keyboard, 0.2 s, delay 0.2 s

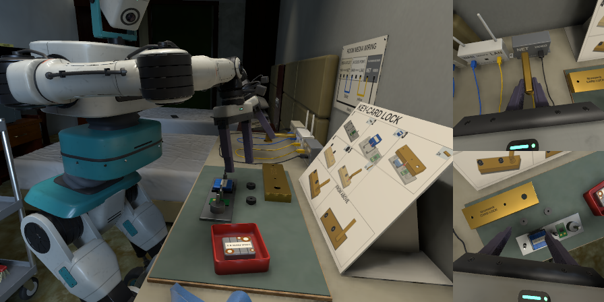R 48 256 706, 16 98 -12, -58 0 -81, 92. L 185 240 1005, 57 82 -5, -9 0 -100, 21. Base. Camera 344, 1 30 95, 100 -4 0

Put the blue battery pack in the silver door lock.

R> d7 w3 k1 q8 l2 L> x10
